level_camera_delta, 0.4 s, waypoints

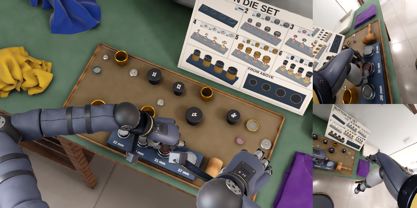R 155 925 244, 0 100 0, 65 0 76, 96, tips 15 -12 123, 21 106 124, 4 106 125, -13 107 122, -28 104 102. L 22 1276 429, -1 100 0, -100 -1 2, 15, tips 17 -26 107, 17 -66 109, 6 -45 64, -10 -42 58, -21 -41 52. Camera 1321, 0 91 41, 100 0 0

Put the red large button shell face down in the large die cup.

R500499501 L500506500500500500485t500496498i501507497m500500500r501501501l500500500
